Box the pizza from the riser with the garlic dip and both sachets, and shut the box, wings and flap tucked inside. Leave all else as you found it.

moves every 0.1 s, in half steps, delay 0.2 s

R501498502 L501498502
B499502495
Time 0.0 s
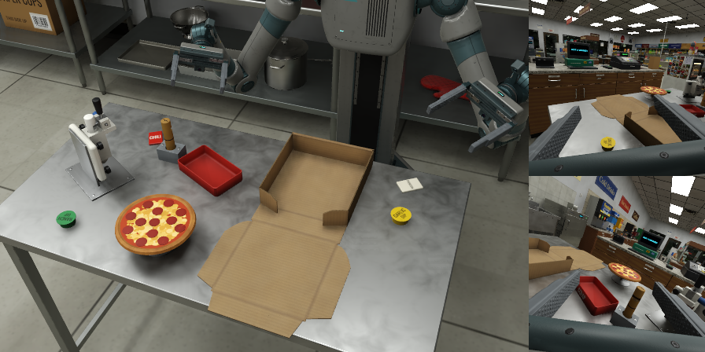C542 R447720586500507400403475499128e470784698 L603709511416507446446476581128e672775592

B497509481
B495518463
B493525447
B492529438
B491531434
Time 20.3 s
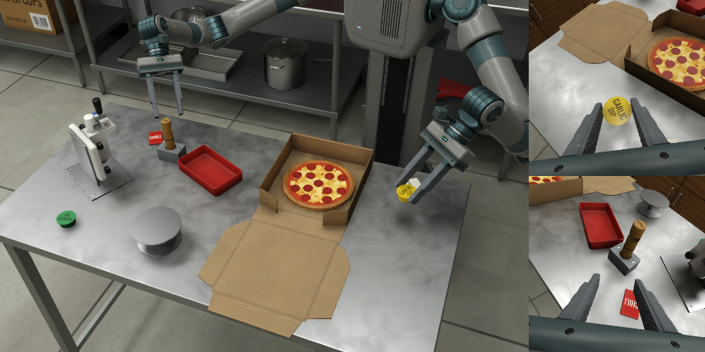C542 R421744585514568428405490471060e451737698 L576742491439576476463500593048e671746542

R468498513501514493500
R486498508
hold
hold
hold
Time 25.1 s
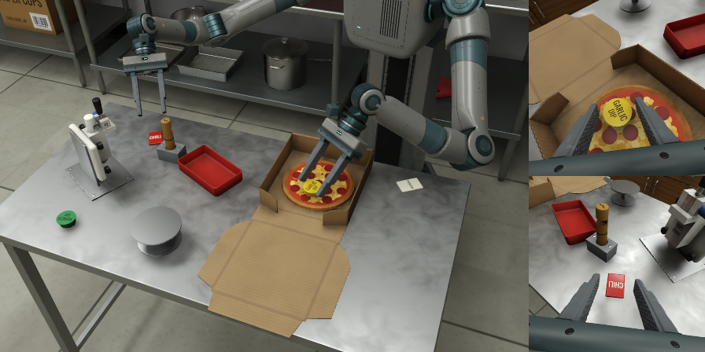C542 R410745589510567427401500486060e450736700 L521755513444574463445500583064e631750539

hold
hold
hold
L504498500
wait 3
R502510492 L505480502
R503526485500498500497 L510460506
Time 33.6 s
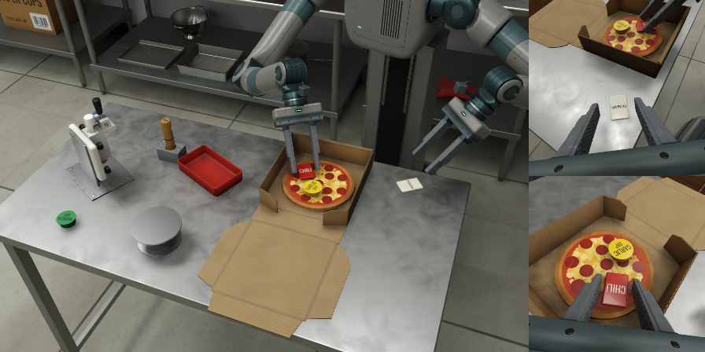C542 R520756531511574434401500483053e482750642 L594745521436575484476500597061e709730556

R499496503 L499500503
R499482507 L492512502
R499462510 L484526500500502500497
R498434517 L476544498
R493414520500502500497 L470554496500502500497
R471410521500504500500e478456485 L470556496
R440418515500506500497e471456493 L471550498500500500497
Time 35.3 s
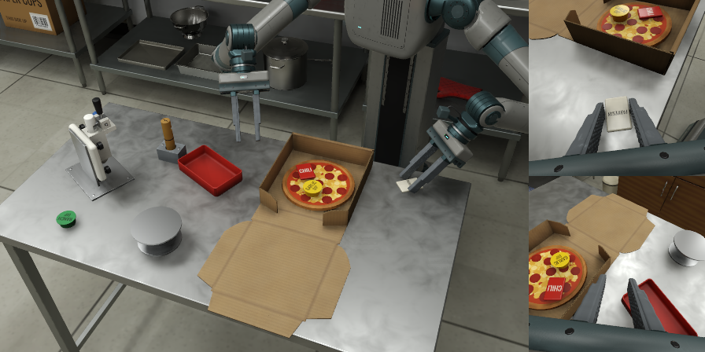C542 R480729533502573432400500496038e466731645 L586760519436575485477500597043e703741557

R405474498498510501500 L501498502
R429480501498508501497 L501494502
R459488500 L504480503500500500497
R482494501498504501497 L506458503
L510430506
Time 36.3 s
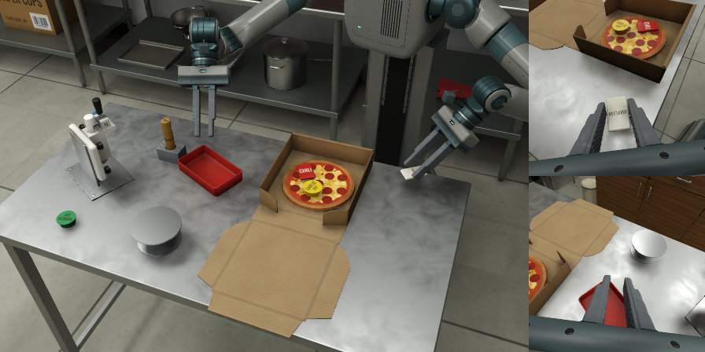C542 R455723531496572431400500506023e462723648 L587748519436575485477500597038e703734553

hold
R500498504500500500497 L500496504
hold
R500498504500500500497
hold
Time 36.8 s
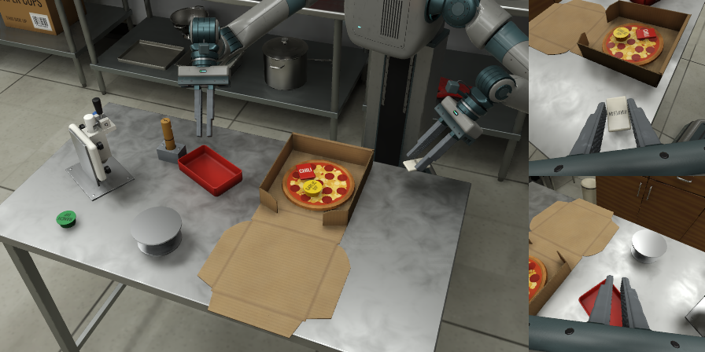C542 R455723531496572431400500506014e462723647 L588743519436575485477499597037e704731551

R499498503500500500497
L499496503
R499498503500500500497
hold
hold
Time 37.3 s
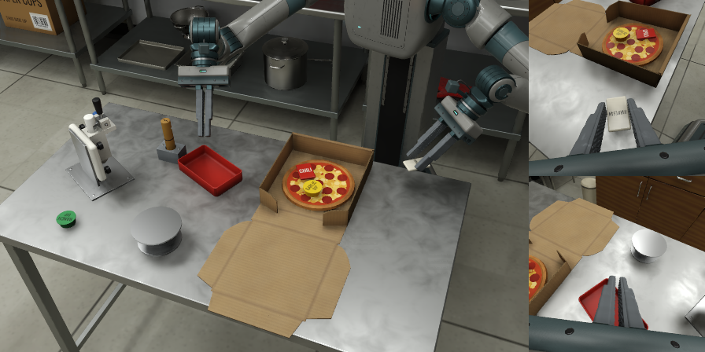C542 R455723531496572431400500506006e462723648 L588743520436575485477499597037e704731551

L489484504500498500500
L473468506498494501500e457508472
L452444509498490501500e417514450
R499498503 L432428510498486501500e389512434
L412420510500482500500e359504421
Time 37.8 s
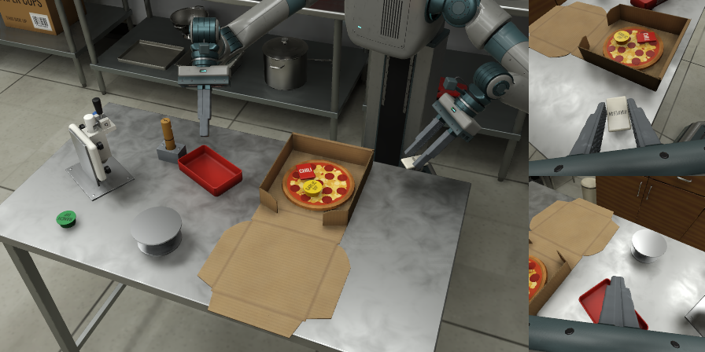C542 R455723531496572431400499506000e462723647 L586740520436575484475500597037e701731549

L395422513500478500500e339496418
L381442516498476501500e323500430
L373466519498474501500e323504446
L371500520499474503500e342510465
L375530518499474503500e360522484
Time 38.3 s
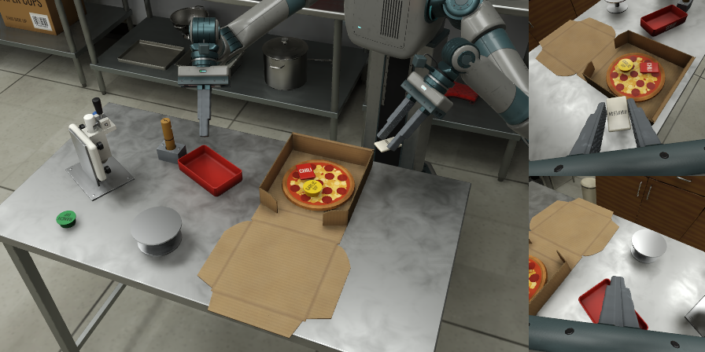C542 R455723531496572431400499506000e462723647 L566726522439575475462500593037e674732535

L387558515499476503500
L401578512498480501500
L430592507498486501500
L456598504498492501500
L478594498
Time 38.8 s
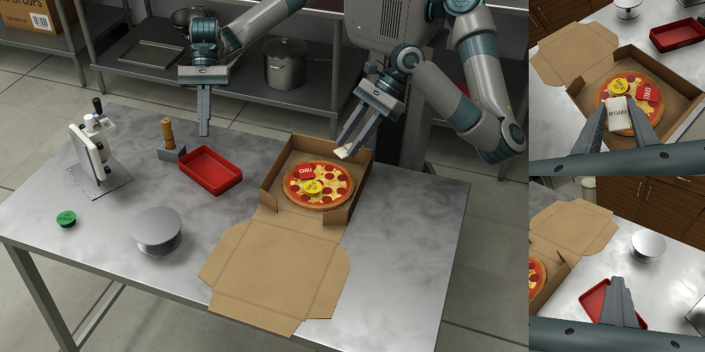C542 R455723531496572431400500506000e462723647 L542735524444575465447500585037e645736531

L489586497
L494568497
L496552497500500500516
L497532499
hold
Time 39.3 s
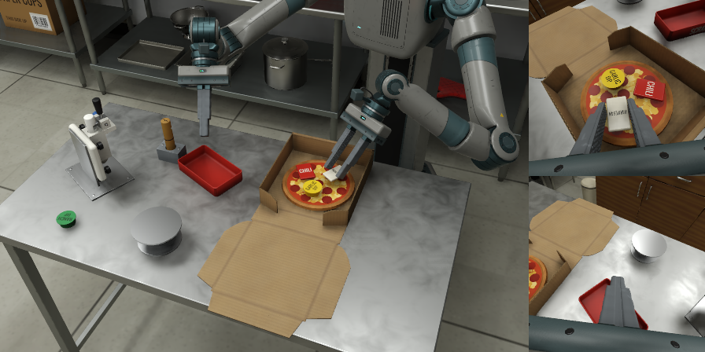C542 R455723531496572431400500506000e462723647 L537752524444574463445500583037e645747537

hold
hold
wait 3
Re492490507
Re480474518
Re471460526
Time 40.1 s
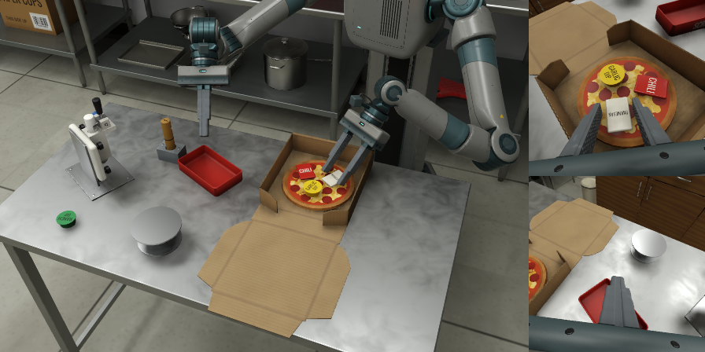C542 R455723531496572431400500506000e462723647 L537756523444574463445500583053e647749539

Re468454529
Re473456525
Re480466518
hold
hold
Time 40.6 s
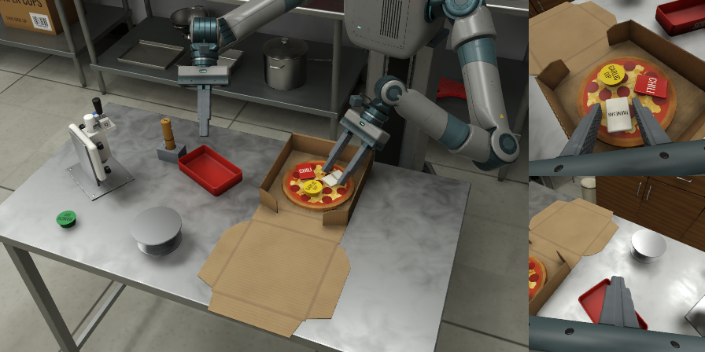C542 R455723531495572431400499506000e457716652 L537756524444574463445500583053e647749539

hold
hold
R512502493 L505480504
R526506481500502500500 L509458509
R546514460502504499500 L515428510
R564522446502506499500 L517410509500498500488
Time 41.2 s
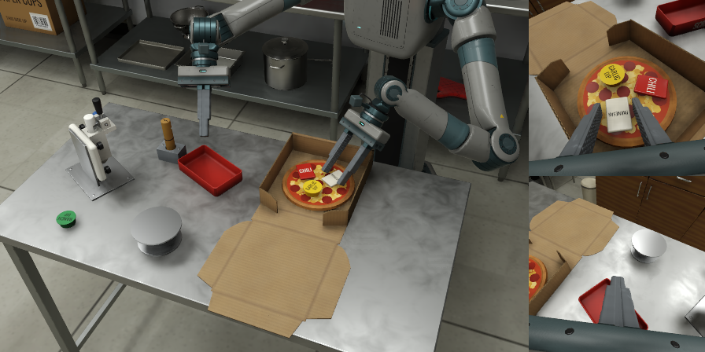C542 R455723531496572431400500506000e455714653 L537756524444574463445500583053e647749539

R576528432504508500500 L509412479500492500500
R585532427504510500500 L495424446502484499483
R589532422504510500500 L480448408502478499500
R589532422503510501500 L471468383502472499485
R589532422503508501500 L466484370501470497500
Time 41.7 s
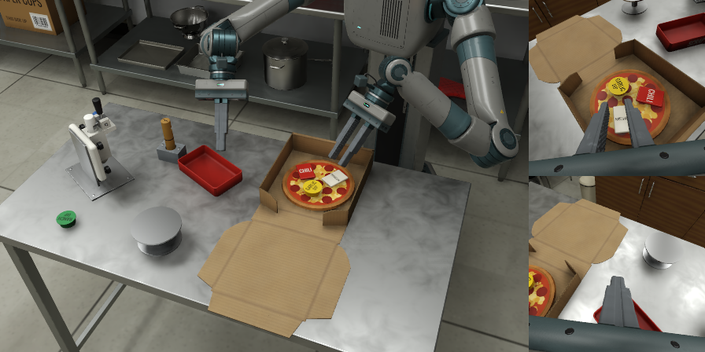C542 R468728520493574433400500510000e463714642 L539741521446574461442500581024e642741533

R589532422503508501500 L464494367501468497492
R585530427504508500500 L466502370501468497500
R579528433504508500500 L466506379499470498500
R562520447502508499500 L475508402499476498500
R546514463 L480506428498482501500
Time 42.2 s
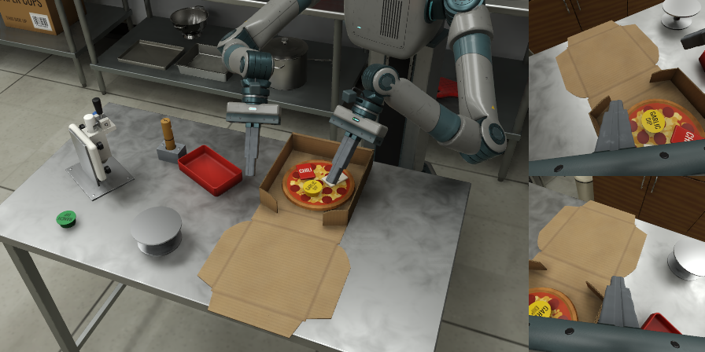C542 R486736503489576436401500516000e477714625 L532737496456576453426499568000e631734530

R526506481 L489504460
L493500483498494501500
hold
R500498504500500500500
hold
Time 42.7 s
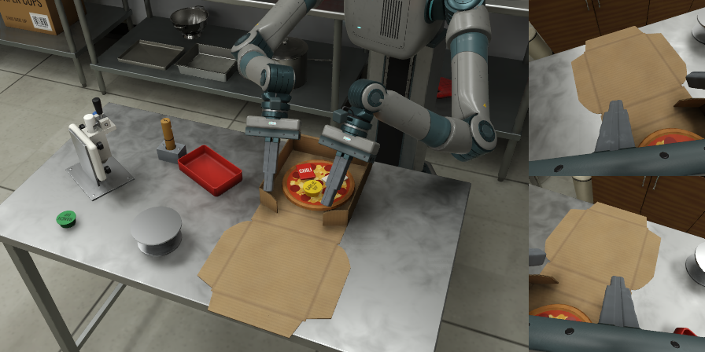C542 R495739495487577437402500520000e487712617 L528739481462577448419499558000e625731530

hold
R499512498 L499512498
R496530493 L496530493
R495552487 L493552488
R498564488 L492564491
R512552509 L497554515
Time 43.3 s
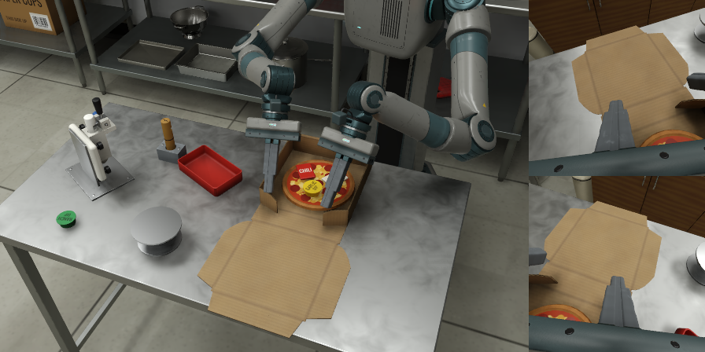C542 R495741495487577437402500520000e487713617 L528740480463577448418500558000e625732530

R527534535 L504534544
R531512559 L517512564
R525502569 L530502566
R506500568 L543500552e533524509
R488502560e468526536 L551502533
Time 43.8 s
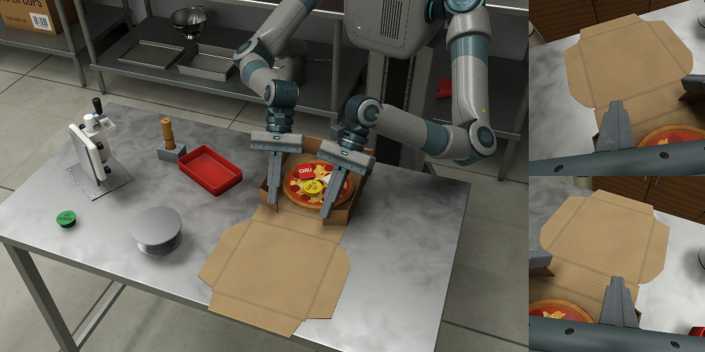C542 R498750497487576437402500520000e486720620 L528750484463576448418500558000e628737532

R475502549 L550502516
R471502539 L545502507
R478502526 L529500502
L517500502
hold
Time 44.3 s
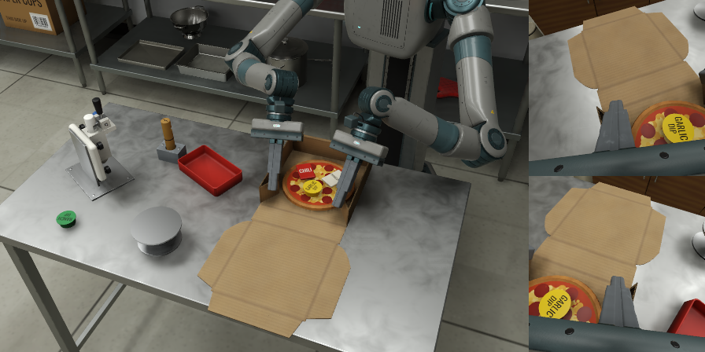C542 R497750508487576437402500520000e479725628 L537750491462576447418500558000e636741534

hold
hold
L499498503
hold
hold
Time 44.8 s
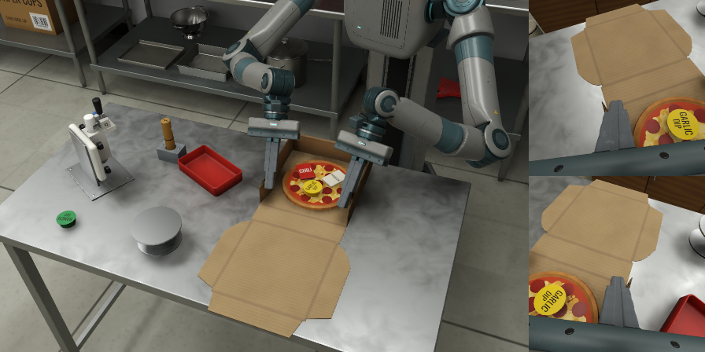C542 R495751510487577437402500520000e478725629 L539751491463577448418500558000e638741533

hold
hold
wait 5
R504480500 L495480503
R511462496 L489464501500500500510e483472486
R526442497500492500500 L482446489504500507507e483462482
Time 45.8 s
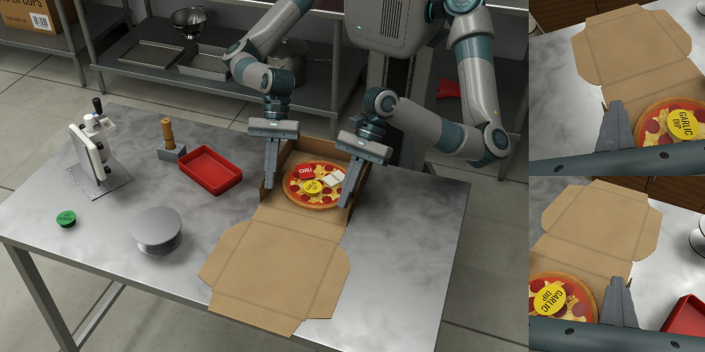C542 R495751510487577437402500520000e478725629 L539751491463577448418500558000e637741533

R541438504500482500508 L483444470508498514500
R556454519497470499500 L490462446515496523507
R565476530497460499500 L496486424520494532515
R568492540497454499500 L503506411523492537500
R570496543497452499506 L504512406523492540507
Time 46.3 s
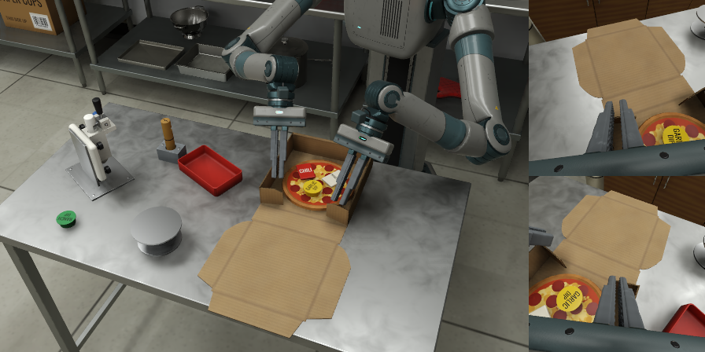C542 R502741510494576436400500509006e478720627 L536742485457576451418490556019e636735531

R572498547498452497500 L506512405523492540500
R574498546498452497500 L507512407523492540507
R572500547498452497500 L507512407523492540500
R572500547499450498507 L506512405523492540508
R573500548499450498500 L506510405523492542500
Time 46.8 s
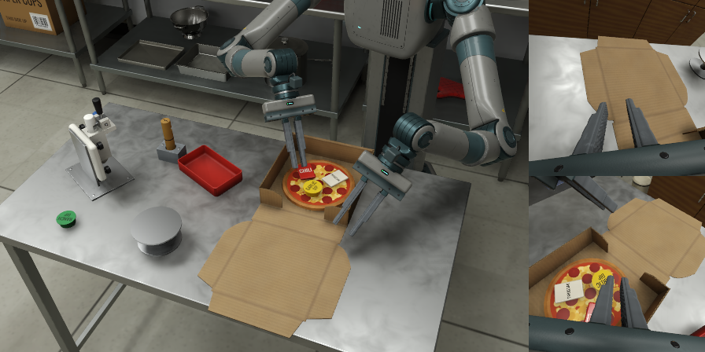C542 R515741518514575436402501479012e474723632 L537745467441571461422461549033e641738532

R571500549499450498500 L506510405524492539509
R570500550496452497500 L506510409524492539500
R571498552496452497507 L505508415521492537500
R571498552496452497500 L503506432517494530500
R572498551499450498500 L504502450512496521500
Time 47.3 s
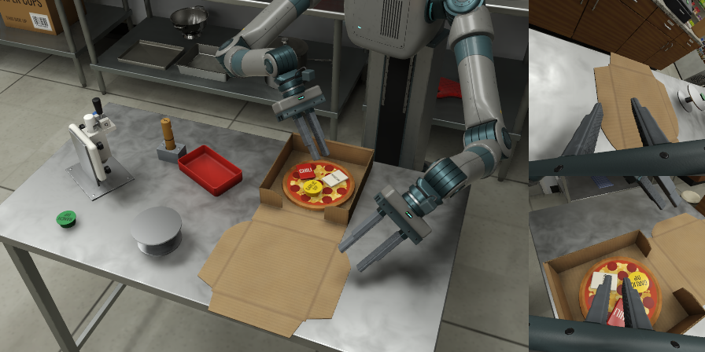C542 R530741527536574444415501447019e472726635 L538747447424558469435433535050e638738532

R572498551499450498500e518512487 L501500474
R571498552499450498508 L501498490503498505500
R565500551499452498500
R561498548499456498500
R550498541499464498500 L499496503
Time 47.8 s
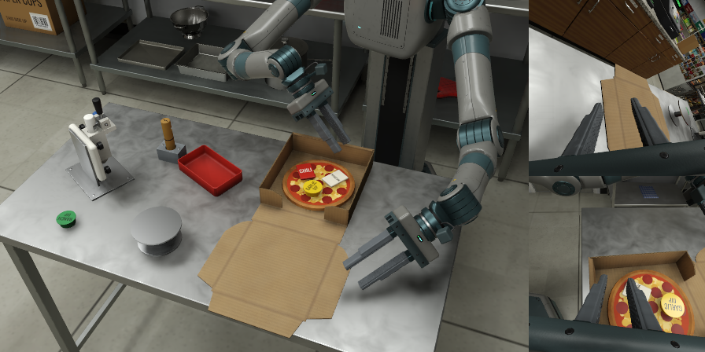C542 R546741538556573460441500419034e474728634 L539749436417548472445421527050e632734530

R537498530499474498500
R520500519499484498500
hold
R503498505
hold
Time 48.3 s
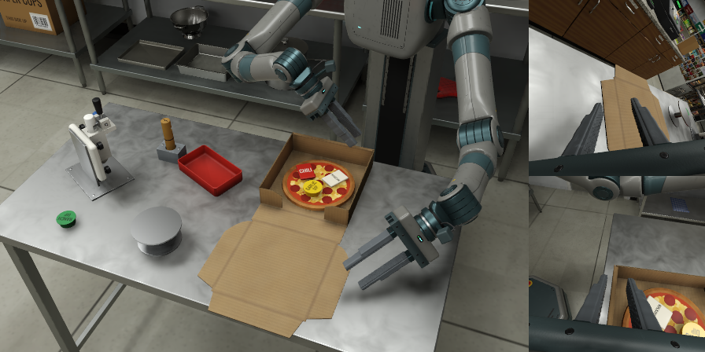C542 R555742544563572472459500409034e477728632 L539749436417548472445421527050e632734530

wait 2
R500516504
R500534504500500500491
R500554504
R499558503500500500496
R499556503
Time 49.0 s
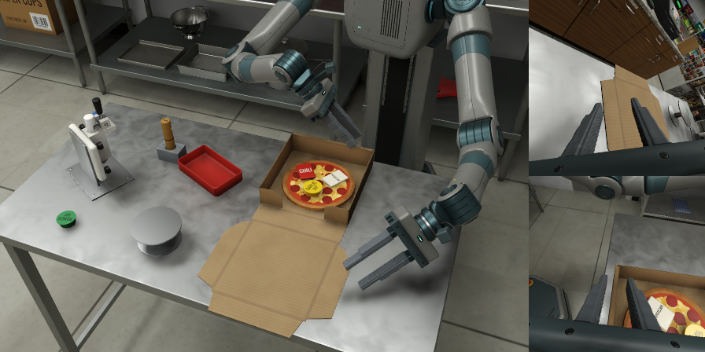C542 R555743544564572473460500408033e477730632 L539749436417548472445421527050e632734530

R499544503
R499528503
hold
R499504503
R499500503498500501487
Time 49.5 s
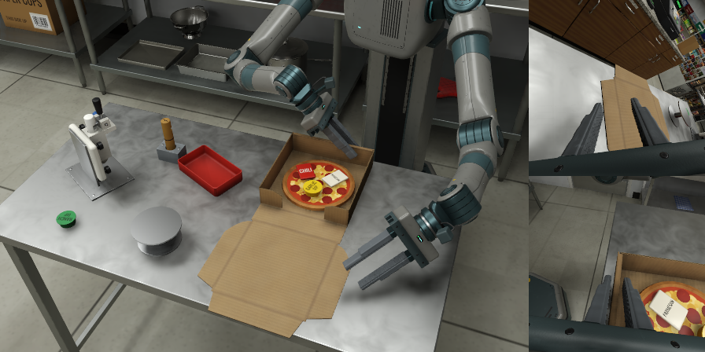C542 R555754544564572473461500408020e478736635 L539749436417548472445421527050e632734530

hold
hold
hold
hold
R500498504497500502497
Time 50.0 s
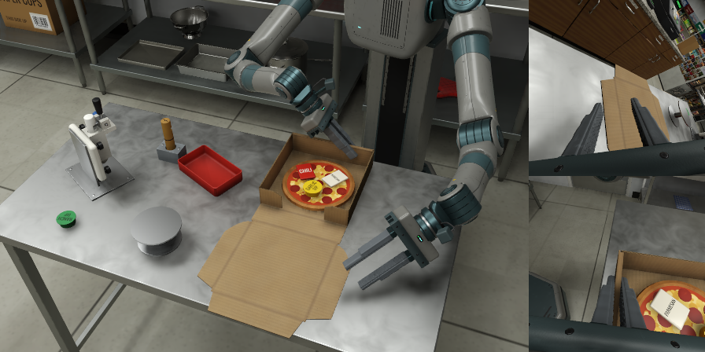C542 R555755544564572472460500408009e478736635 L539749436417548472445421527050e632734530

R501496506491500505504
R502496508485500506500
R503496510480500509500
R503496510476500511500
R503496510475500512500
R502496508476500511500
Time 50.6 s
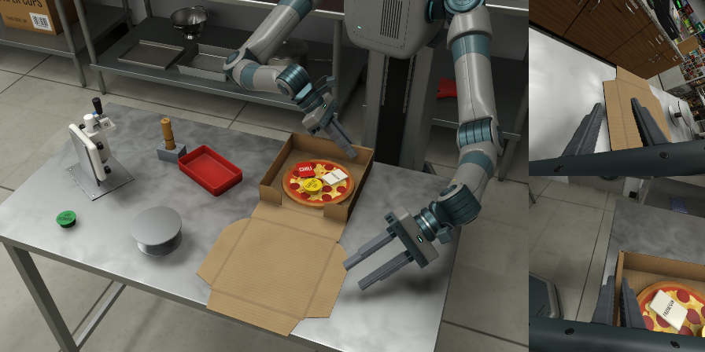C542 R555755545562572468460494408009e477737637 L539749436417548472445421527050e632734530

R501496506480500509500
hold
hold
hold
hold
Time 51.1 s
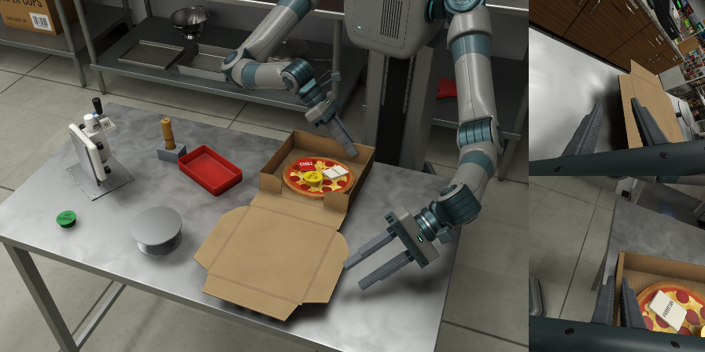C542 R556755546558571459461480410010e475739641 L539749436417548472445421527050e632734530

L484498500
L466502496
L448506493500502500500
L438506491
L437502494497506499500
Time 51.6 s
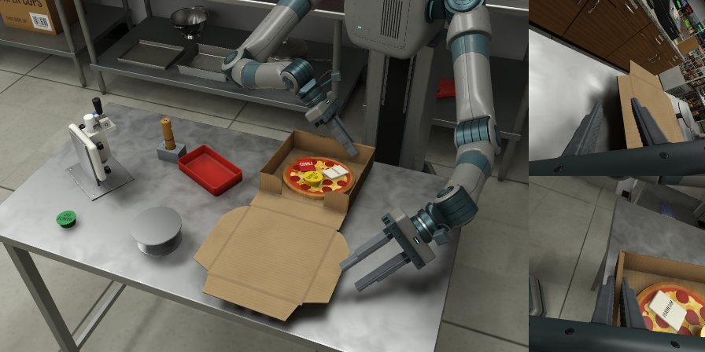C542 R556755546558571459461480410010e475739641 L536749435417548472445421527050e630733530

L444492499494508501500
R500496500500500500500 L466472510485516506500
R499496498505500497500 L489452522476522511500
R498498497513500495500 L507436528469528515500
R498498497517500493500 L514430533467530514495
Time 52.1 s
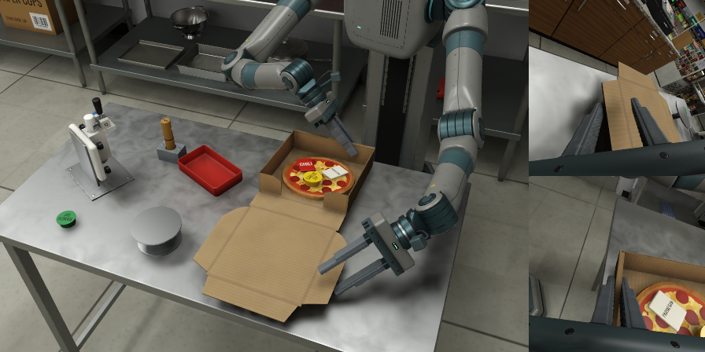C542 R556755546558571459461480410010e475739641 L525749434415547475447421532050e618725529

R498498497520498491500 L516426537465532515500
R496498497520498491500 L516428541466534512500
R496498497518498492500 L518428549465534508500e508492493
R499498498517498493500 L522430556467536502495
L526432563467536498500
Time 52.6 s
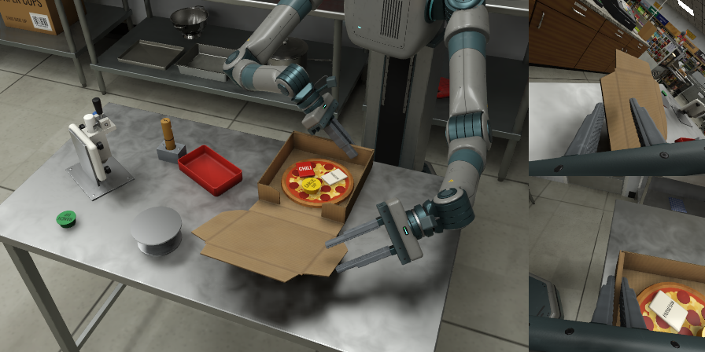C542 R555755545562572469460496409009e477737637 L528735441407533486466429561045e623727529

L528434567468538495500
L528438567467536494500
L529442568466536492493
R500498504 L531452572464532488500
L530460575463530487500
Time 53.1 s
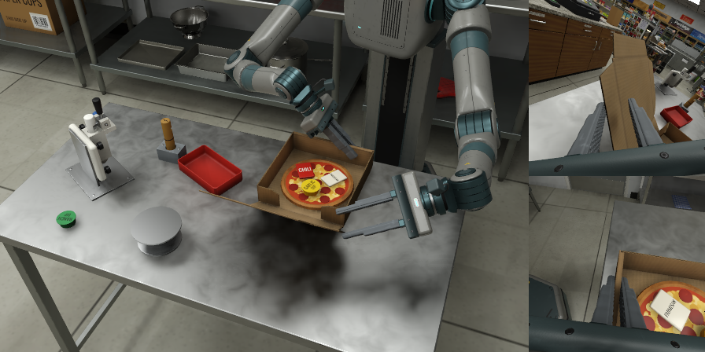C542 R555755544564571472458501409009e478736635 L534722452406533502483447583034e627725527

L533466575462528485500
L533470575461528483494
L535472574461526483500e531500499
R500498504503496501500 L535476574460524481500e532502500
L535484574460520481500
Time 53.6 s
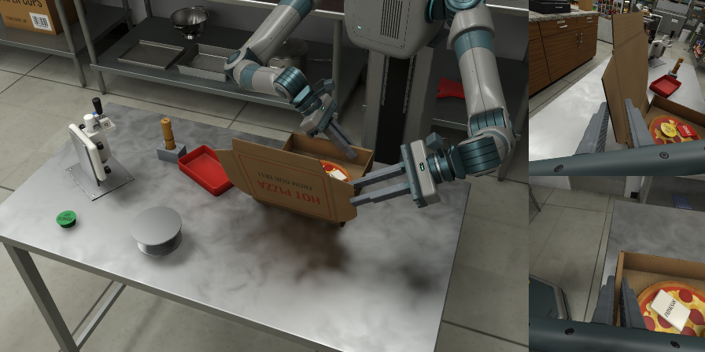C542 R555755544564572472459502409009e478736635 L540715467411545510497473596029e636724526

L534492573459516480494
L536496572458514478500
L533500571458512478500
L533502566458510478500
L531506563458508478495
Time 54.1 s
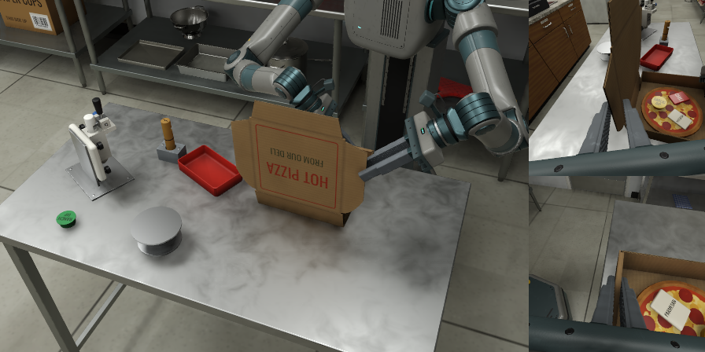C542 R555755544564572472459502409009e478736635 L547712480419558505506499600023e645726527

L529508555461506480500
L525510548464504481500e528504505
L520504539474502487500
L513500532483502491500
L509498520
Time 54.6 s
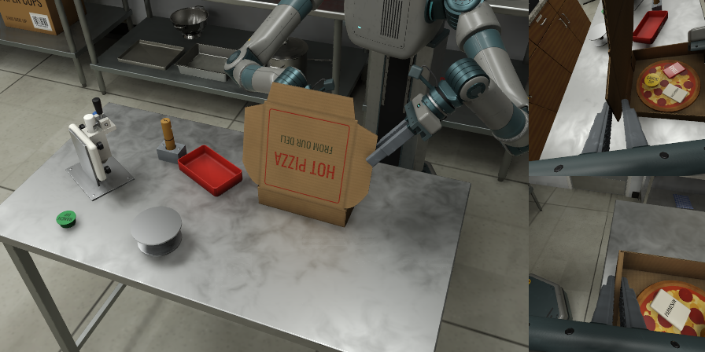C542 R555755544564572473459502409009e478736635 L553714491429569490512527596018e655726528

hold
hold
L500498504500500500482
hold
hold
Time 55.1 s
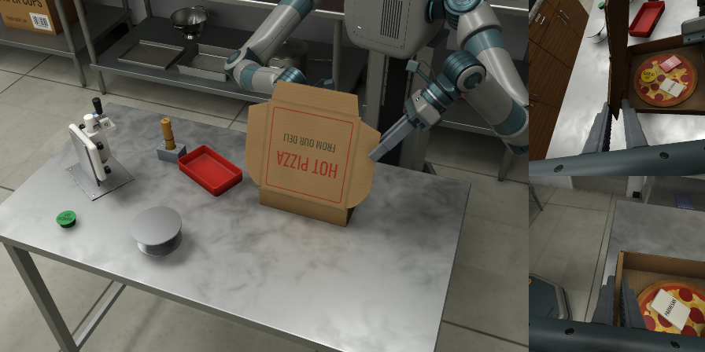C542 R555755544564572473460502408009e478736635 L555715495431571485514533593018e657726528

hold
hold
hold
R501498502502500499521
hold
hold
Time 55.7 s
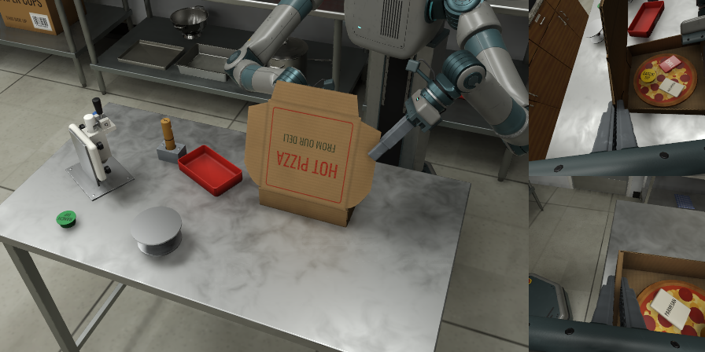C542 R555755544564572474460502408014e478736635 L555715495431571485514533593002e657726528

hold
R499488503
R499470503498500501500
R497440504497500504500
R495408503496500505500
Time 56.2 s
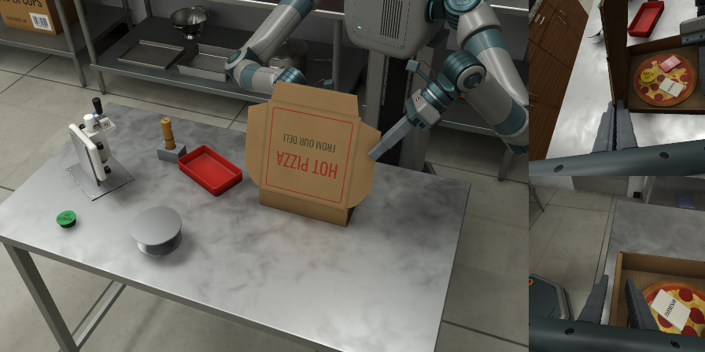C542 R555754544565572474460503408030e478735635 L555714495431571485515533593002e657726528

R476388502496500509500
R450384501496502518500
R419392499498504529500
R398404498497506536500e471390489
R382412495497506540500
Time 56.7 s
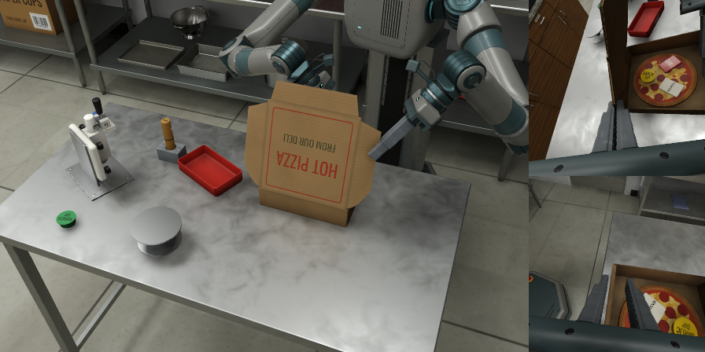C542 R550736544559576472459498409030e475724631 L555714495431571485515533593002e657726528

R376416496498506542500
R374416495498506545500
R374416495498508545500
R372414496498508545500
R372414496498508542500
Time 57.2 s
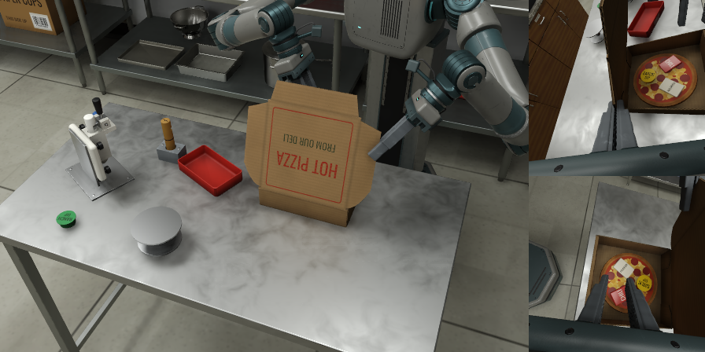C542 R526718543534589469458484410030e469700630 L555714495431571485515533593002e657726528

R373414498498506542500
R374414497499506544500e501396513
R385418482497506540500e512396505
R405430457497506531500e530410488
R434448440497504520500
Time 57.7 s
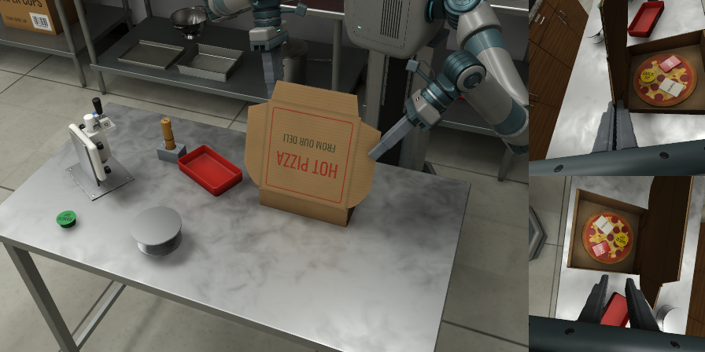C542 R500701541505594467461471413030e467679632 L555714495431571485515533593002e657726528

R462468436
R482482451
hold
hold
R500498500
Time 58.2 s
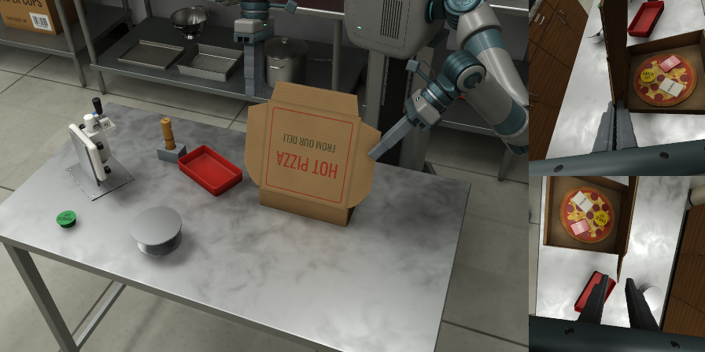C542 R489692530493594466463466414030e474665628 L555714495431571485515533593002e657726528

hold
R501500502 L499498503
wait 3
R502500503
hold
hold
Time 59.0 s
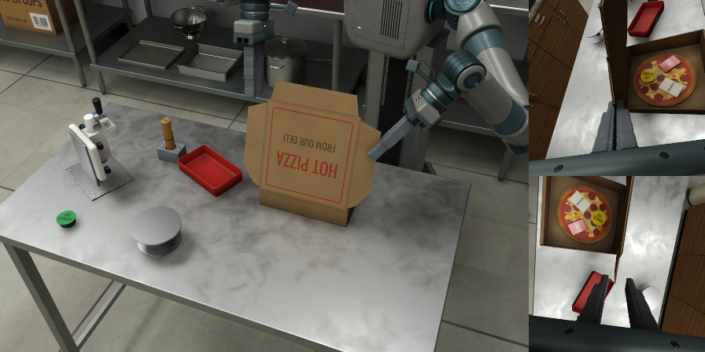C542 R489692529493594466463466414030e475665628 L555714495431571485515533593002e657726528

hold
R497512499
R495530496
R494556485
R493574479500500500493
R493582474
